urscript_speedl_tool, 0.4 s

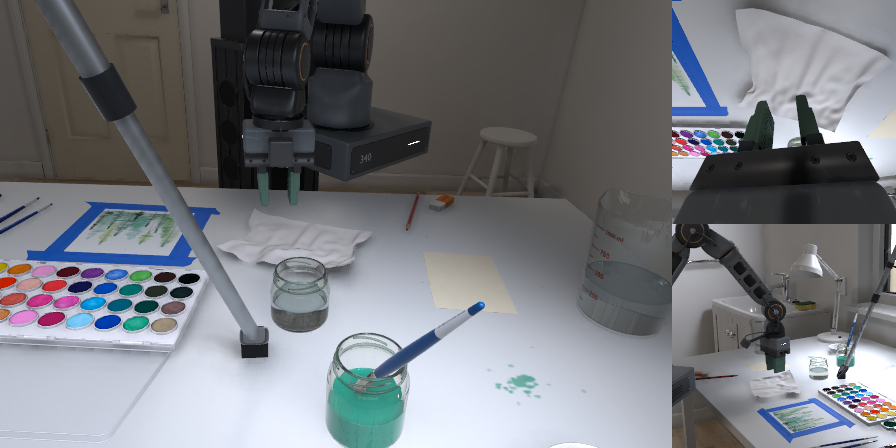R -70 275 665, 0 100 0, 98 0 19, 30. Camera 358, 2 43 90, 100 -5 0

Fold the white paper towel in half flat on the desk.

speedl(in_tool([-0.053, 0.104, 0.019, 0.00, 0.00, 0.50]), a=5)
rq_move(194)
